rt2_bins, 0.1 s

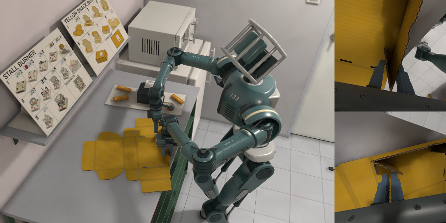R 449 -91 65, 0 27 -96, -1 96 27, 6. L 418 73 53, 0 0 -100, -100 1 0, 24. Base. Camera 666 1218 1308, -16 -75 -64, -99 16 5

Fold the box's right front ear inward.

0 139 121 133 126 128 128 199 133 131 136 128 127 117 155 128 128 128
